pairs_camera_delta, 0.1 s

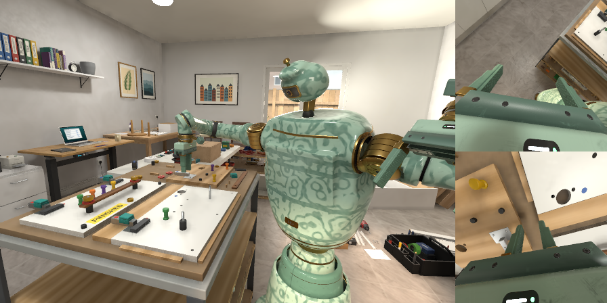R -182 75 973, -2 98 19, -35 17 -92, 31. L 292 63 342, -58 81 1, -24 -19 95, 110. Base. Camera 376, 2 -98 -20

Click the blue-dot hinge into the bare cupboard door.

R: position x=-8 y=-4 z=+55 rotation rx=+0.3 ry=-2.5 rz=-0.1 | L: position x=+0 y=+0 z=+0 rotation rx=+0.0 ry=+0.0 rz=+0.0 | base forward=+0 left=+0 turn_left=+0.0
